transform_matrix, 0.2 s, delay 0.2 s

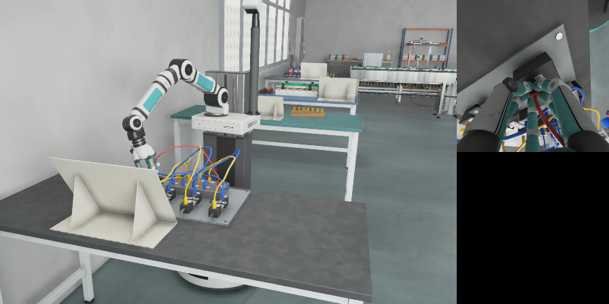R 688 -13 887, -9 28 -96, -21 93 29, 10, tips 0 -13 145, 13 -4 146, 9 11 146, -8 9 146, -11 -4 146. Base. Camera 2033 1016 1499, -87 -41 -29, -43 90 1
matrix: -0.973 -0.213 -0.088 0.688 -0.229 0.933 0.278 -0.013 0.023 0.290 -0.957 0.887; gripper: 0.010; thumb: 0.000 -0.013 0.145; index: 0.013 -0.004 0.146; middle: 0.009 0.011 0.146; ring: -0.008 0.009 0.146; little: -0.011 -0.004 0.146
base: 0.000 0.000 0.000

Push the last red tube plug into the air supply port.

matrix: -0.973 -0.213 -0.087 0.689 -0.229 0.933 0.277 -0.013 0.022 0.289 -0.957 0.888; gripper: 0.037; thumb: 0.000 -0.025 0.147; index: 0.025 -0.008 0.147; middle: 0.016 0.022 0.147; ring: -0.015 0.021 0.147; little: -0.025 -0.008 0.147
